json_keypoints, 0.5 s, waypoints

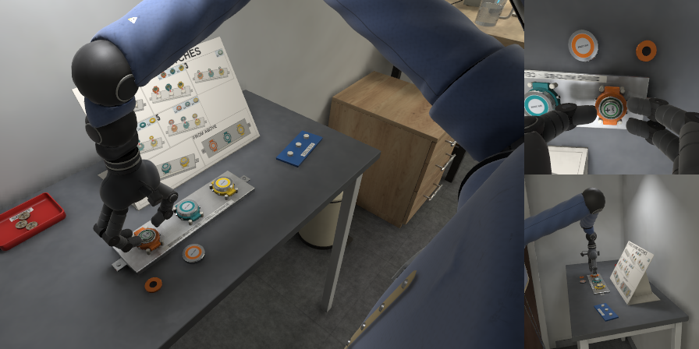R 624 78 929, 0 0 -100, 0 100 0, 37, tips 0 -30 159, 15 28 161, -15 31 161. Base. Camera 109 281 1511, 51 -56 -65, -74 -68 0
{"arm": {"points": [624.2, 77.4, 1048.9, 624.4, 49.0, 928.8, 624.4, 106.4, 929.0], "thumb": [0.0, -30.3, 158.8], "index": [15.2, 28.5, 160.9], "middle": [-15.2, 30.7, 161.3]}, "base": [0.0, 0.0, 0.000]}

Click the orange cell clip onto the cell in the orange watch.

{"arm": {"points": [557.5, 115.4, 1055.7, 557.5, 89.6, 935.6, 557.5, 141.6, 935.7], "thumb": [0.0, -28.4, 158.4], "index": [15.2, 26.8, 160.4], "middle": [-15.2, 27.2, 159.9]}, "base": [0.1, 0.0, 0.000]}
